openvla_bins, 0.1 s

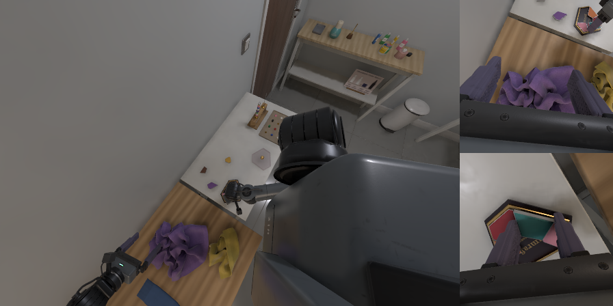R 15 265 896, 0 42 91, -86 47 -22, 49. L -327 353 602, 27 -30 92, 93 31 -18, 94. Base. Camera 961, 0 -42 -91

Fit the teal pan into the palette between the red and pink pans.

128 129 129 127 129 128 117 128 128 128 128 128 128 255 128 128 128
